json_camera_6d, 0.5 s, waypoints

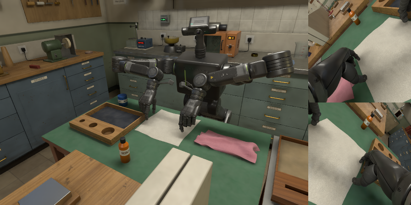R -20 66 1049, 5 89 45, -49 42 -77, 38, tips 15 10 124, 15 83 125, 6 43 74, -10 40 66, -21 39 60. L 157 114 935, 5 89 45, 65 -37 66, 38, tips 15 -10 124, 15 -83 125, 7 -44 74, -10 -41 66, -22 -39 60. Base. Camera 556, -5 -89 -45
{"right": {"position": [-0.020, 0.066, 1.049], "rotation": [0.871, 0.181, -0.457, -0.489, 0.417, -0.766], "gripper": 0.038, "thumb": [0.015, 0.010, 0.124], "index": [0.015, 0.083, 0.125], "middle": [0.006, 0.043, 0.074], "ring": [-0.010, 0.040, 0.066], "little": [-0.021, 0.039, 0.060]}, "left": {"position": [0.157, 0.114, 0.935], "rotation": [-0.754, -0.259, 0.604, 0.655, -0.367, 0.661], "gripper": 0.038, "thumb": [0.015, -0.010, 0.124], "index": [0.015, -0.083, 0.125], "middle": [0.007, -0.044, 0.074], "ring": [-0.010, -0.041, 0.066], "little": [-0.022, -0.039, 0.060]}, "base": [0.000, 0.000, 0.000]}

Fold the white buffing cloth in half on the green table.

{"right": {"position": [-0.021, 0.082, 1.054], "rotation": [0.871, 0.185, -0.455, -0.489, 0.407, -0.771], "gripper": 0.038, "thumb": [0.015, 0.010, 0.124], "index": [0.015, 0.083, 0.125], "middle": [0.006, 0.043, 0.074], "ring": [-0.010, 0.040, 0.066], "little": [-0.021, 0.039, 0.059]}, "left": {"position": [0.158, 0.131, 0.939], "rotation": [-0.755, -0.259, 0.603, 0.654, -0.368, 0.661], "gripper": 0.038, "thumb": [0.015, -0.011, 0.124], "index": [0.016, -0.083, 0.125], "middle": [0.007, -0.044, 0.074], "ring": [-0.010, -0.041, 0.066], "little": [-0.021, -0.039, 0.060]}, "base": [0.000, 0.000, 0.000]}
